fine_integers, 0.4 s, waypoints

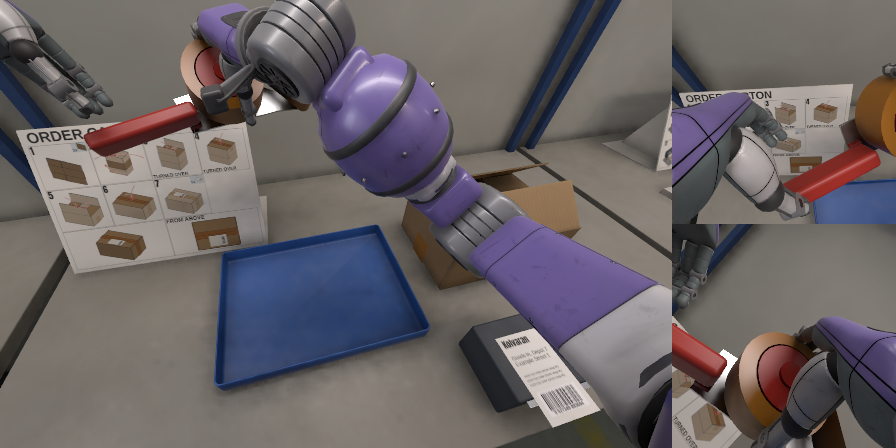R 613 29 367, 64 18 -75, 66 36 66, 96, tips 17 -13 122, 22 113 120, 4 106 125, -12 99 122. L 562 191 374, -14 -44 -89, -93 -26 28, 70, tips 15 -5 125, 21 -90 126, 4 -90 125, -12 -90 121. Base. Head -14 45. Camera 164 -19 498, 68 -17 -71, -25 -97 0
61310,2895,36712,13702,21601,7207,9600,1659,-1284,12240,2199,11252,11993,406,10616,12521,-1215,9890,12172,56214,19083,37379,21726,-15596,2017,7008,1528,-461,12470,2063,-8976,12576,396,-8963,12541,-1242,-9000,12143,0,0,0,-2485,7940

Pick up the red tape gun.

61070,3073,36976,13647,21596,7343,9239,1269,1880,12407,1941,7502,12692,577,7532,12416,-1239,9272,12230,56217,19013,37419,21727,-15598,2022,7026,1539,-432,12468,2066,-8988,12515,396,-8938,12537,-1249,-9026,12140,5,8,0,-2480,7939
